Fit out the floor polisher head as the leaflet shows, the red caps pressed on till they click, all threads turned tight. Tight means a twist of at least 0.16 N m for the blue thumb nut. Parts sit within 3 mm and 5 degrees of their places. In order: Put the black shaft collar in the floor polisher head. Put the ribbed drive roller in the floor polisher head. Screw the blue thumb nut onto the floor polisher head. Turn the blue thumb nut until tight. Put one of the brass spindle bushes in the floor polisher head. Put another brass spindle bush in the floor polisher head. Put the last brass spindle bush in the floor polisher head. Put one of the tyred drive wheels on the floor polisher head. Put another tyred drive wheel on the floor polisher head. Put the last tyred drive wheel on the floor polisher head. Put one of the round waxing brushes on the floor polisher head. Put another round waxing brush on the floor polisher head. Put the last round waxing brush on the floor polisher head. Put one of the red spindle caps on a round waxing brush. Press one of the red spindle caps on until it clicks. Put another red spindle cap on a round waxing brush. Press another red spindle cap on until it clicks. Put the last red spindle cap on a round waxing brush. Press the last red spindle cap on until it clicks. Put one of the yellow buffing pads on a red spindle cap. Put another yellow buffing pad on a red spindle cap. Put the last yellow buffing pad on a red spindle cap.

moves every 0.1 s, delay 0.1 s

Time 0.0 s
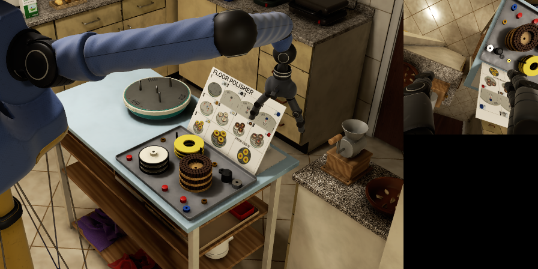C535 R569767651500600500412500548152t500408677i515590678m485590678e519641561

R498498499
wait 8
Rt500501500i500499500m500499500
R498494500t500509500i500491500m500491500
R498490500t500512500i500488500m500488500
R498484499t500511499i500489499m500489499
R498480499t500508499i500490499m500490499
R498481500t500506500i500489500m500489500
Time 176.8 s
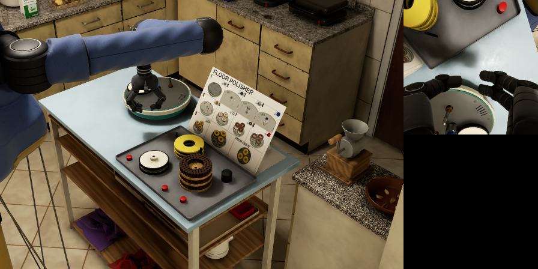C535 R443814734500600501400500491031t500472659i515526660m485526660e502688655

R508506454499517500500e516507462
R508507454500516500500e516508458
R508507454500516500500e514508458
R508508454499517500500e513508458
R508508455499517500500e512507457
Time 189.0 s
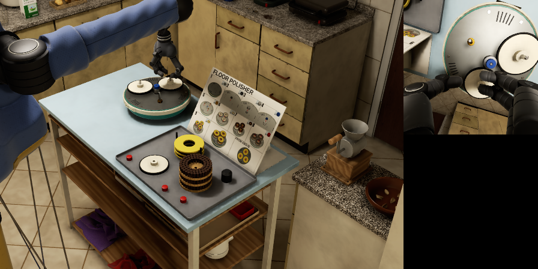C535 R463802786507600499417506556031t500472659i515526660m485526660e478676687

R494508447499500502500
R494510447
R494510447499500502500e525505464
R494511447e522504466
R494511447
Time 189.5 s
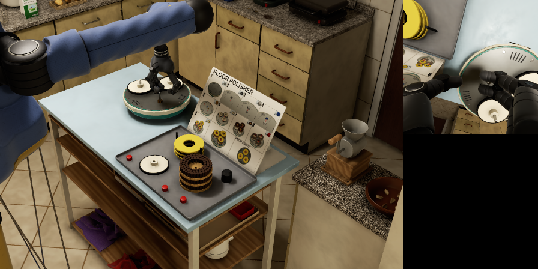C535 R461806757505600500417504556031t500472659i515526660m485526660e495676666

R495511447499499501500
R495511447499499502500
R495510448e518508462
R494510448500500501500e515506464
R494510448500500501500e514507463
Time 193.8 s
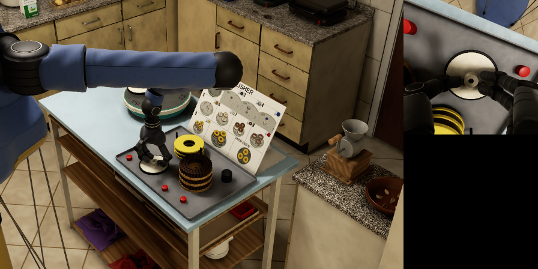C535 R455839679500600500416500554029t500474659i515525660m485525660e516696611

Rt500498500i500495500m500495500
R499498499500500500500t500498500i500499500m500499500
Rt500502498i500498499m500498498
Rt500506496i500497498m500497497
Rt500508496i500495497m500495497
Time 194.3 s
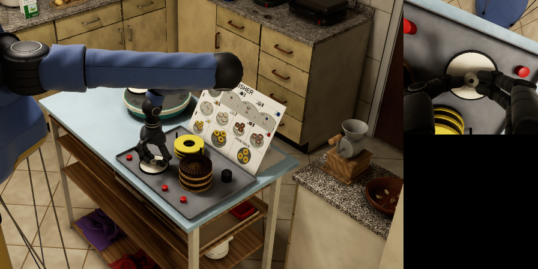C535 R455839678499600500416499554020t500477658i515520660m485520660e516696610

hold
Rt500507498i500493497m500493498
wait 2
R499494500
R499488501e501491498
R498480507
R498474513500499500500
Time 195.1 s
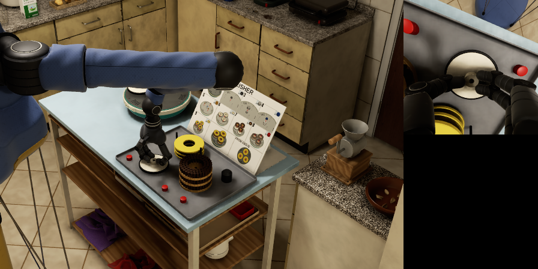C535 R455837678499600500416499554019t500478658i515520660m485520660e516694609

R498471523500495500500
R499471531500491499500
R499472540499489499500
R499474544499488500500e493482535
R498476547500488500500
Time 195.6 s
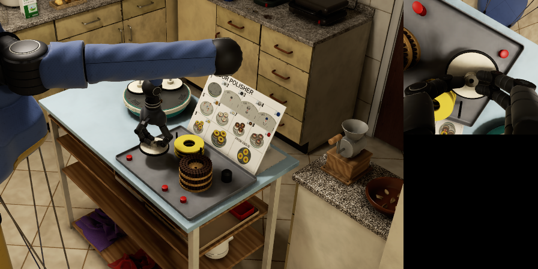C535 R455823692500600500410499544019t500478658i515519660m485520660e515686619

R499478548500488499500
R499480548500488499500
R499480548500488499500e489488534
R499481548501488500500e486487535
R498481549501488500500
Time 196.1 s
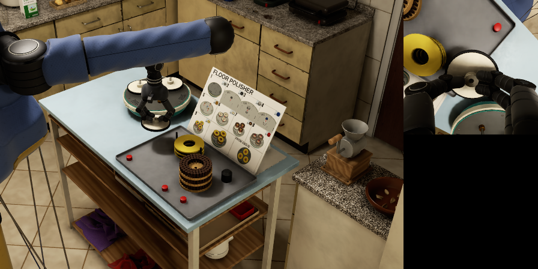C535 R455812719500600500402500522019t500478658i515519660m485520660e509678639

R498482549501488499500
R499482549501488499500
R499484549500488499500e480490537
R499485549500488499500e478492538
R498487547501488499500e479494534
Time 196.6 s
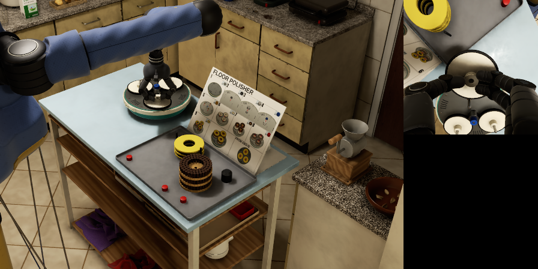C535 R455803746500600500400500499019t500478658i515519660m485520660e499672659

R498491543501490500500e479498532
R499496536501492500500e481501528
R499502529501494499500
R499507518
R499509509
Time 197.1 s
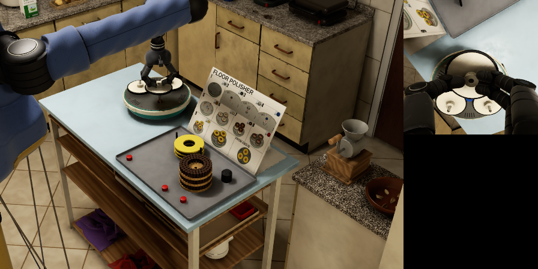C535 R454801768500600500402500481019t500478658i515519660m485520660e488670675

R499508503
R498505501
hold
R498499499
R499499499
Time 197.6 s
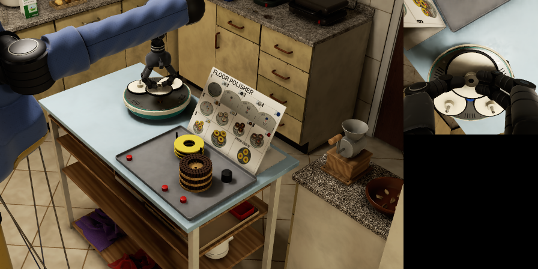C535 R454805771500600500402500481019t500478658i515519660m485520660e486673677

hold
hold
hold
R499500500500499501500
R499502501
R499503501
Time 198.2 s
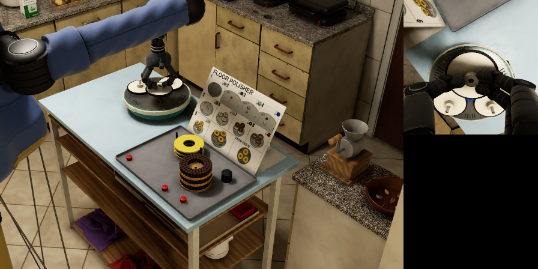C535 R455806771500600501402500480019t500478658i515519660m485520660e487674677

R499503500
R499503499
R498503499
R498505499
R498507500
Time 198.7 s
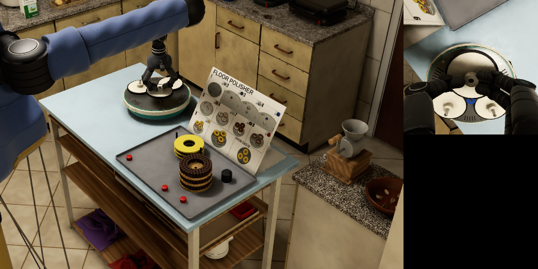C535 R455808771500600500402500480019t500478658i515519660m485520660e486675678

R498509500
R499509499
R499508499
R499508500m500493496
R499509500
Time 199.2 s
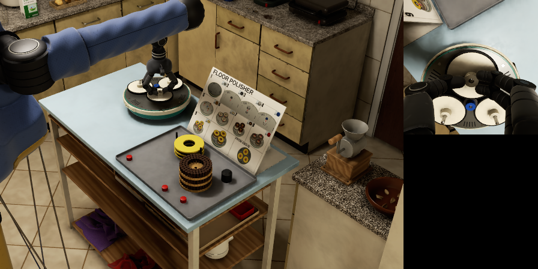C535 R455814771499600500402500480019t500478658i515519660m485520661e486679678

R499509500
R499506500
R499503500
Re496501504
R499500500
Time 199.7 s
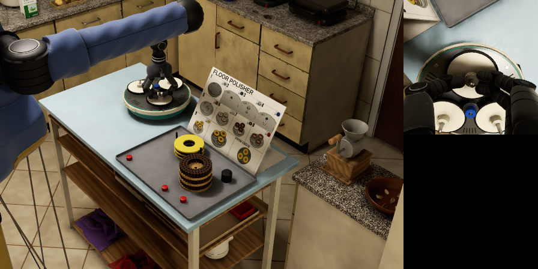C535 R455818771500600500402500480019t500479658i515520660m485520660e486682679

hold
hold
R499499500499500500500t500505498i500495497m500494497
Rt500501499i500498499m500498499
R498498500t500499500i500501500m500501500
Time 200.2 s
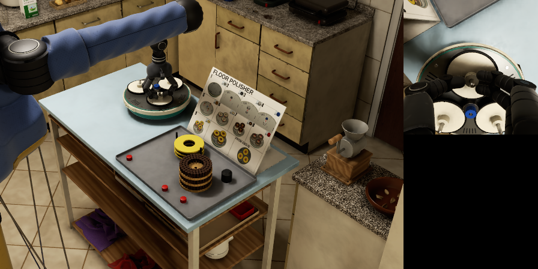C535 R455818771500600500402500480019t500479658i515520660m485521660e485682680

Rt500497500i500502500m500502500
R499497499t500496500i500504500m500504500
R499495499t500495500i500505500m500505500
R498491499t500489501i500512500m500511500
R499487498t500486507i500519511m500518511
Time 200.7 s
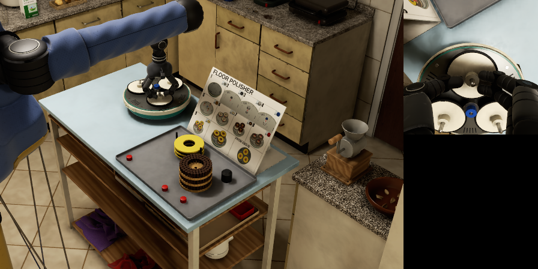C535 R455817771500600500402499480029t500474658i515525660m485525660e485681680

R502485490t500480517i500518515m500517515
R505484480t500473516i500521513m500521513e512489484
R510486469t500471510i500522507m500522507e517489476
R513489462t500472503i500529503m500529503
R515494455t500481500i500523502m500523502
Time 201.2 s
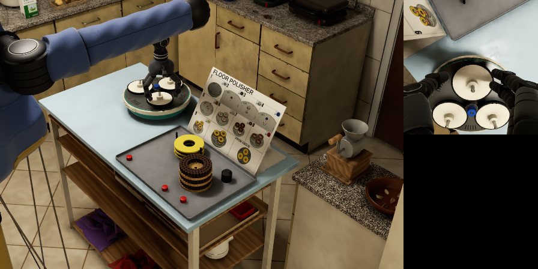C535 R459810761500600500402500480100t500436677i515558677m485558677e491675672

R515494453m500514500
R516496452500499500500
R516497451i500501500e520496459
R516498451
R515497452
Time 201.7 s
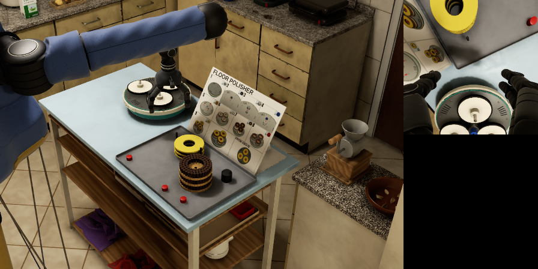C535 R468808735500600501402500479132t500422677i515577678m485577678e504673649

R516499451
R516499451
R516498451e513500452
R516498451499499500500e511499452
R516498452e509501452
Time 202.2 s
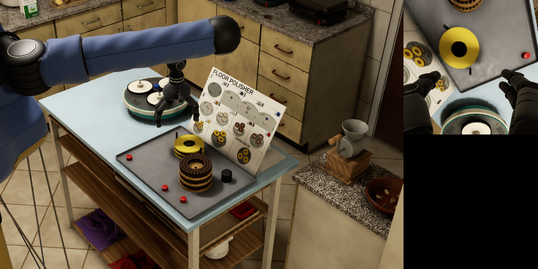C535 R478808709500600501402500479133t500422677i515577678m485577678e513672622

R516498452e508512447
R516498452e507519441
R516499451e504514442
R516500451e501508444
R516500452e498507447
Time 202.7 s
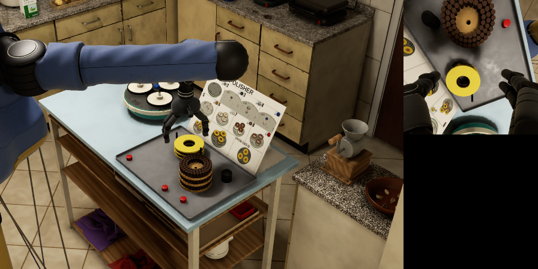C535 R488808682500600501402500478133t500422677i515577678m485577678e518677592

R515501455499499500500e496507450
R513502459e495507453
R511503466e495507460
R508504472e495505468
R505507480
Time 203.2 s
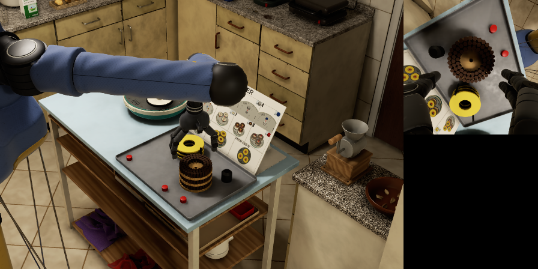C535 R496810660499600500403499477133t500422677i515577678m485577678e516680565

R503507487
R501505494
R499503498
R499501499
R499500499
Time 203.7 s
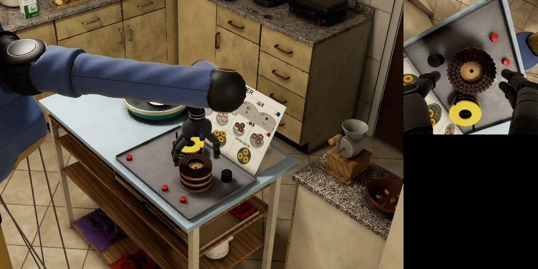C535 R498814655500600500403500477133t500422677i515577678m485577678e515682560

hold
hold
R498504499
R497509499501500500500
R497512498e499508496
R498511498e498510497
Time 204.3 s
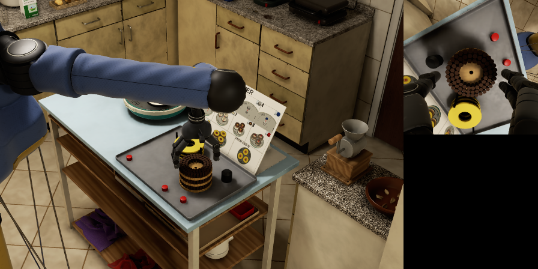C535 R497816655499600500403499477133t500422677i515577678m485577678e515683560

R499508499
R499504499
R498502499
hold
hold
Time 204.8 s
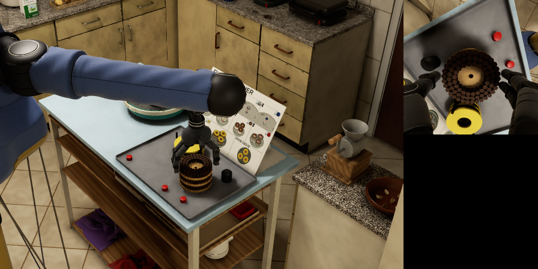C535 R497821654500600500403500477133t500422677i515577678m485577678e515686560

hold
hold
R498499501t500506500i500496500m500495500
hold
R498499500500500499500i500496500m500495500
Ri500496500m500495500
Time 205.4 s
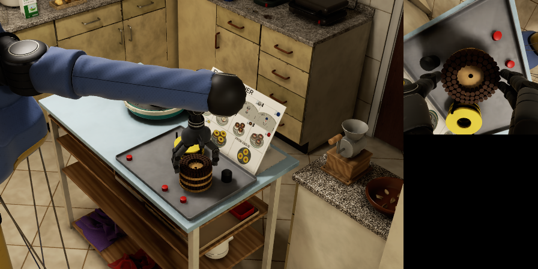C535 R497821655500600500403500477124t500427677i515573678m485573678e515686561

Rt500497500i500496500m500495500
Ri500496500m500499500
R499498500t500497500i500496500
Ri500496500m500501500
Ri500496500
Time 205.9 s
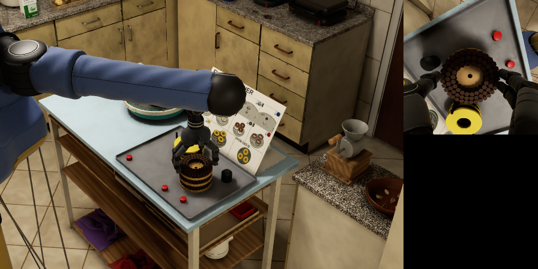C535 R497821655500600500403500477123t500424677i515568678m485570678e515686561

Rt500506500i500499500m500497500
Rt500511501i500496501m500493501
Rt500515501i500492501m500490501
R498497500i500489501m500490501
R498493501t500513501i500487501m500489501
R497488504t500513501
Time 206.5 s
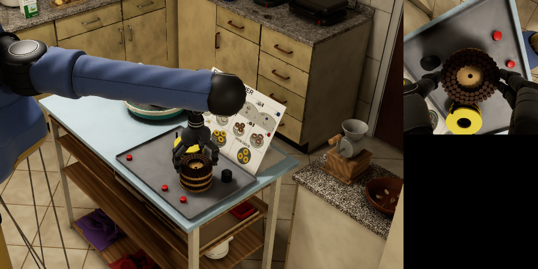C535 R497821655500600500403500477118t500428677i515568678m485568678e515686561

R493484512
R488482521500498500500
R483483532500496500500
R480485539500495500500
R478486545499494500500e506491550
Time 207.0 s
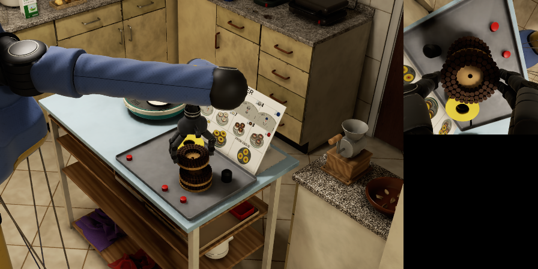C535 R493814664500600501403500474117t500428677i515567678m485568678e516684569

R476487548499493500500e504490557
R475488550500493500500e501493557
R475490549500493500500e499496554
R475489548501494500500e496496553
R475489549501494500500e494493553
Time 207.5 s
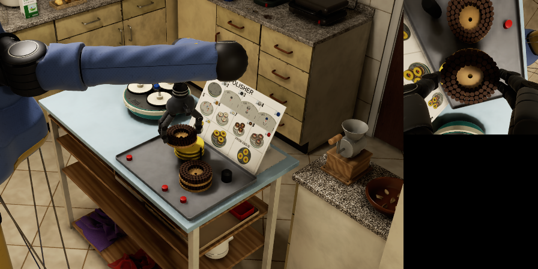C535 R481808690500600500407500463117t500428677i515567678m485568678e517679599

R475490549500493500500
R475491549500493500500
R475490549501493500500
R475490550501493500500
R476490550501494500500e482495551
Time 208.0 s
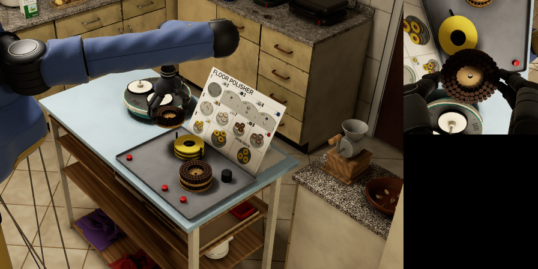C535 R467804717500600500413500451117t500428677i515567678m485568678e512676629

R475489550501494500500
R475489550501493500500
R475490549501493500500
R475491549501493499500e474497548
R475490549501494499500e472496547
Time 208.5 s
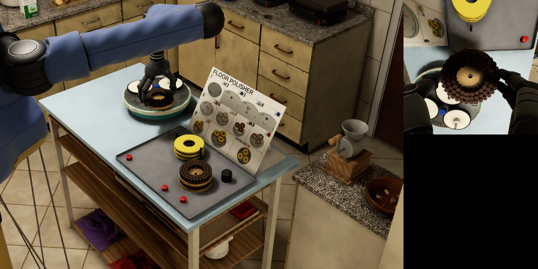C535 R454799745499600500419499441117t500428677i515567678m485568678e501674656

R475489550501494500500e471496544
R475491549500493500500
R475492549501493500500
R475494549501494500500
R477496546501494499500
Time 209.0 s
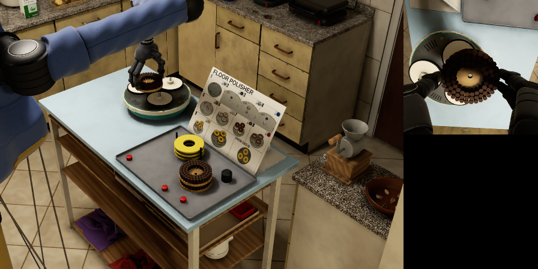C535 R441795772499600500428499431117t500428677i515567678m485568678e484672680

R479499543501494499500
R482504535501496499500
R486508527501497499500
R490510517
R494510508
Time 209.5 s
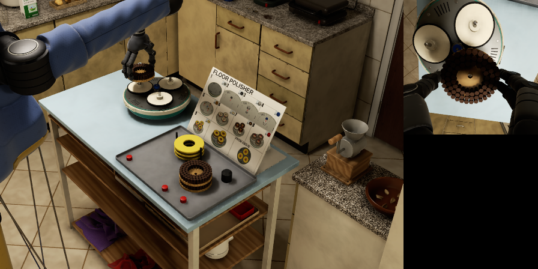C535 R431797794500600499434499425117t500428677i515567678m485568678e466675698

R497508503501500500500
R499505501
R499502500e498502502
hold
R498498499
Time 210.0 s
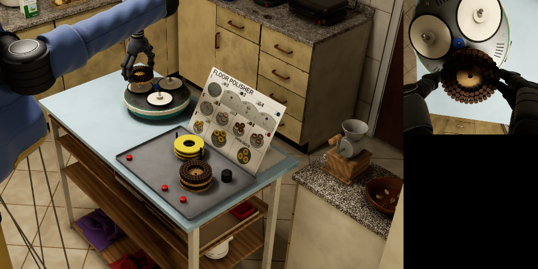C535 R430802796499600500435500424117t500428677i515567678m485568678e464677700

hold
hold
hold
hold
R498502499
R498506499
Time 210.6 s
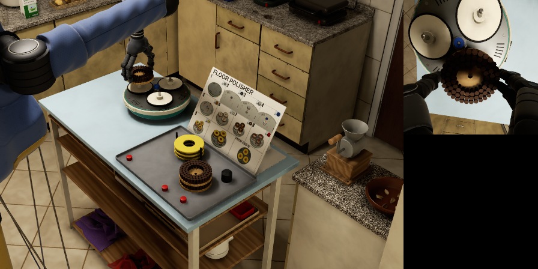C535 R430802796500600500435500424117t500428677i515567678m485568678e464677700

R498506500
R499504500
R499503499
R498503499
R498503499
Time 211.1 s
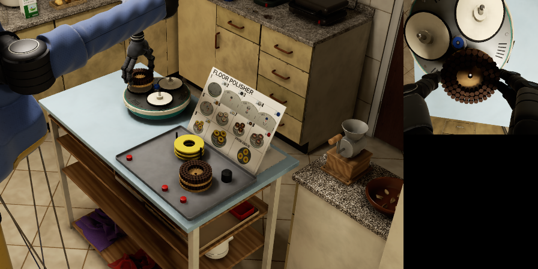C535 R430805796500600500435500424117t500428677i515567678m485568678e464679700

R498505499
R498505500
R499505500
R499503500
R498502499
